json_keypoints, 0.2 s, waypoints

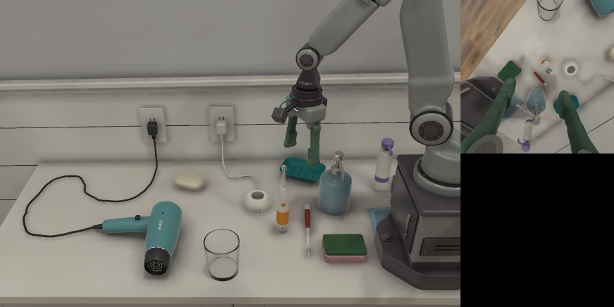R 293 -75 246, 4 5 -100, 49 -87 -2, 75. Camera 399 841 859, 5 -83 -56, -100 -3 -4
{"arm": {"points": [288.1, -80.9, 365.8, 269.1, -33.9, 247.2, 316.0, -116.2, 244.9]}}

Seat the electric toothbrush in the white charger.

{"arm": {"points": [285.2, -111.4, 326.8, 262.1, -69.1, 207.9, 317.5, -140.9, 206.2]}}
